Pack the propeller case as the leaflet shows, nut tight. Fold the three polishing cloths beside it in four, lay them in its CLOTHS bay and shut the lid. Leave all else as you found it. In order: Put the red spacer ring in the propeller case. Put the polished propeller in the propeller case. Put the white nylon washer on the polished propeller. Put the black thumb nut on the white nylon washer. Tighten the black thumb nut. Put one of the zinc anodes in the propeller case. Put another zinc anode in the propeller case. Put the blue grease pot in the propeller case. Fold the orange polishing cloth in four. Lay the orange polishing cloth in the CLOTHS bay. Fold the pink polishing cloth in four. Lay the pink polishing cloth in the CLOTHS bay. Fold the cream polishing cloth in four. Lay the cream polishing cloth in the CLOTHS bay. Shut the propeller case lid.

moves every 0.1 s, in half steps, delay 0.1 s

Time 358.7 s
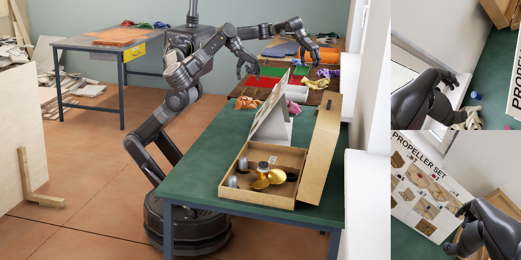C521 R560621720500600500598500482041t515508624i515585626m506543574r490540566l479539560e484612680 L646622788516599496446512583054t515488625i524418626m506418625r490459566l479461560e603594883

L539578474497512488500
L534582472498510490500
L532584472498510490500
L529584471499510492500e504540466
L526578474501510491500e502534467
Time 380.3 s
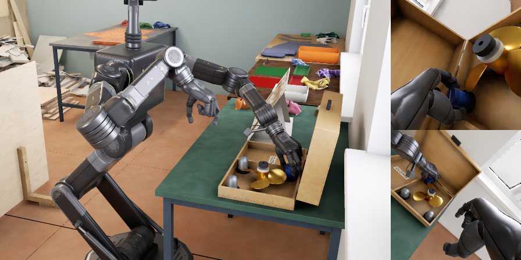C521 R508621578500600500599500485041t515508624i515585626m506543574r490540566l479539560e433612536 L590679610530595492463520591045t516483624i524422625m506423625r490460566l479461559e545622710

L494442507t498505501
L489418511
L482406514t500498500
L478404520499496503500t501496500
L475408529500492506500
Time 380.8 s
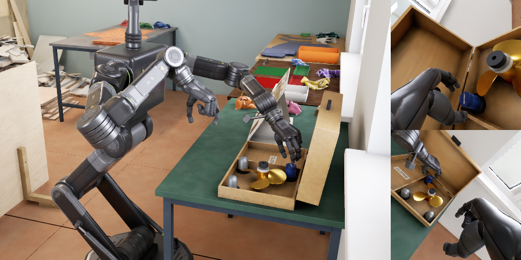C521 R508621579500600500599500485041t515508624i515585626m506543574r490540566l479539560e433612536 L588664612530595491463520591050t514488625i524422625m506423625r490460566l479461559e547616714

L473414541501490508500
L471418552502486510500
L470420559500482511500
L469422562501480513500e499456546
L471424563501480513500e497454542
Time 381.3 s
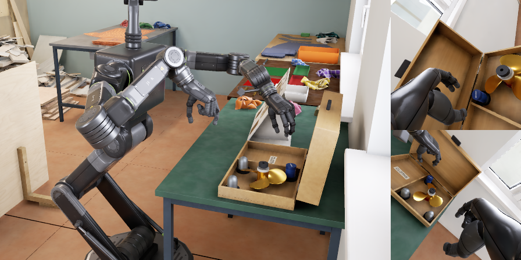C521 R508621579500600500599500485041t515508624i515585626m506543574r490540566l479539560e433612536 L581643622525597494452517586046t515484625i524422625m506423625r490460566l479461559e548606724

L471424563501480514500e496456538
L471426563500478515500e494462539
L471424563500478515500e491458538
L469424564501480513500
L469424564501480513500
